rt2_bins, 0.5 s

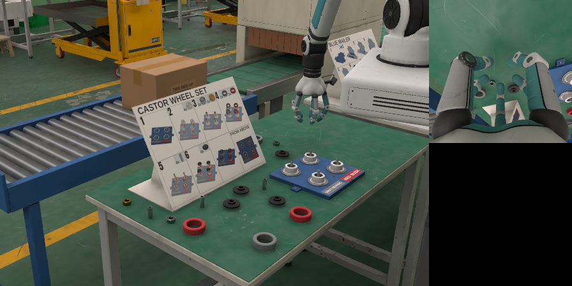R 400 -440 99, 0 0 -100, 0 100 0, 50, tips 0 -33 147, 32 -10 147, 20 27 146, -20 27 146, -32 -10 146. Base. Camera -46 1240 722, 40 -83 -39, -90 -44 1

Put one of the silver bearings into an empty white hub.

0 155 149 118 128 128 128 189 128 132 128 124 130 128 125 125 128 130 126 128 131 129 128 128 128 128
